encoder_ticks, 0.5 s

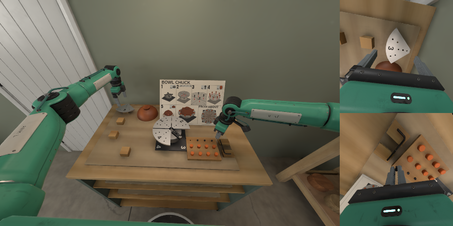R joints 99 51 -111 112 -91 74 -172, 539 -254 87, 1 0 -100, -78 63 0, 8. L joints 87 27 -87 36 88 -89 -82, 807 374 125, -1 -1 -100, 100 -2 -1, 107. Torso joints 655. Base. Camera 141 3 603, 75 3 -67, 3 -100 0
3171,2632,780,3317,1016,2890,96,8,3038,2353,1057,2452,3048,1035,1111,107,655,0,0,2048

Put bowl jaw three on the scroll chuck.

3171,2632,780,3317,1016,2890,95,0,3015,2307,1062,2344,3035,1063,1069,107,655,0,0,2048
